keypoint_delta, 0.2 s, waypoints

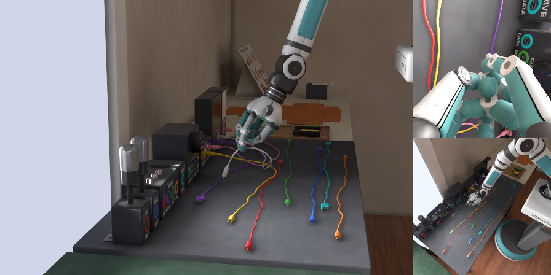R 108 408 1733, -48 87 -12, -47 -14 87, 14, tips 0 14 125, 12 -5 147, 7 12 147, 15 -11 104, 22 8 80. Base. Camera 519, 0 21 98, 100 0 0

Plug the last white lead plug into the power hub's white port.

R495501500514500480494497491t500515477i499502499m501499500r498494490l497498513
